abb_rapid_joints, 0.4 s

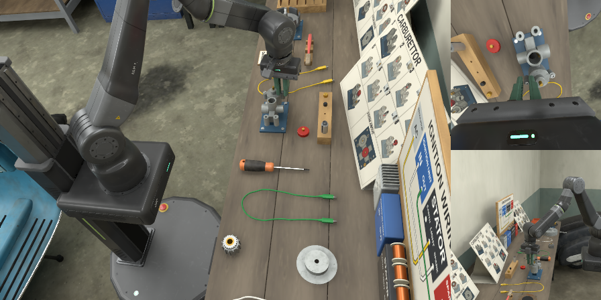R joints -42 46 79 0 54 143, 508 312 918, 0 0 -100, -98 19 0, 12. Torso joints 480. Base. Camera 635 -521 1732, -25 57 -78, 97 19 -18
MoveAbsJ [-41.8,46.4,79.3,-0.3,54.2,142.9], vmax, fine, tool0;
g_MoveTo 12.0;
Set_torso [480.0];
Set_base [0.0,0.0,0.0];

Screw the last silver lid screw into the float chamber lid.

MoveAbsJ [-41.4,47.0,78.1,0.2,55.0,92.5], vmax, fine, tool0;
